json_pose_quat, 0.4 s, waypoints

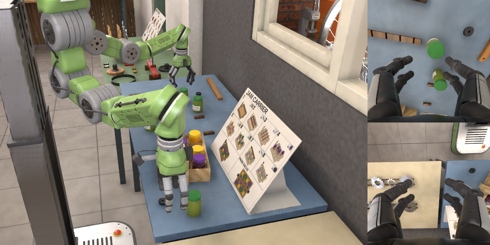R 296 -568 240, 0 0 -100, 0 100 0, 66, tips 18 -41 147, 18 41 147, -18 41 147, -18 -41 147. L 558 409 128, 0 -1 -100, 99 14 -1, 66, tips 18 41 147, 18 -41 147, -18 -41 147, -18 40 146. Base. Camera 157 -1266 841, 21 85 -48, 97 -24 -1
{"right": {"position": [0.296, -0.568, 0.240], "rotation": [0.001, 0.000, 1.000, 0.001], "gripper": 0.066, "thumb": [0.018, -0.041, 0.147], "index": [0.018, 0.041, 0.147], "middle": [-0.018, 0.041, 0.147], "ring": [-0.018, -0.041, 0.147]}, "left": {"position": [0.558, 0.409, 0.128], "rotation": [0.000, 0.654, 0.757, -0.004], "gripper": 0.066, "thumb": [0.018, 0.041, 0.147], "index": [0.018, -0.041, 0.147], "middle": [-0.018, -0.041, 0.147], "ring": [-0.018, 0.040, 0.146]}, "base": [0.000, 0.000, 0.000]}

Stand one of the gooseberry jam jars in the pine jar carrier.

{"right": {"position": [0.296, -0.569, 0.240], "rotation": [0.002, 0.000, 1.000, 0.000]}, "left": {"position": [0.573, 0.435, 0.106], "rotation": [0.000, 0.645, 0.764, 0.001], "ring": [-0.018, 0.041, 0.146]}}
